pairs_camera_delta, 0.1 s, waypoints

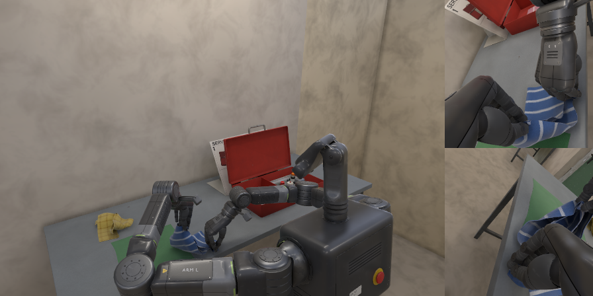R -27 391 1181, -3 94 33, -92 11 -39, 0, tips 15 46 123, 24 50 125, 4 46 125, -12 47 122, -28 49 110. L -134 291 1132, 1 94 34, -31 33 -89, 0, tips 12 -36 125, 17 -49 125, 4 -49 126, -13 -47 122, -27 -49 109. Base. Camera 782, -1 -94 -34

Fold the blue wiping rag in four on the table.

R: position x=+0 y=+2 z=+1 rotation rx=+0.0 ry=+0.0 rz=-0.1 thumb thumb_x=+2 thumb_y=+19 thumb_z=-9 index index_x=-4 index_y=-13 index_z=-6 middle middle_x=+1 middle_y=-6 middle_z=-3 ring ring_x=+0 ring_y=+0 ring_z=+0 little little_x=+0 little_y=+1 little_z=+0 | L: position x=+0 y=+0 z=-1 rotation rx=+0.1 ry=+0.9 rz=+0.0 thumb thumb_x=+5 thumb_y=-26 thumb_z=-10 index index_x=+2 index_y=+14 index_z=-6 middle middle_x=+1 middle_y=+8 middle_z=-4 ring ring_x=+0 ring_y=-1 ring_z=+0 little little_x=+0 little_y=+0 little_z=+0 | base forward=+0 left=+0 turn_left=+0.0
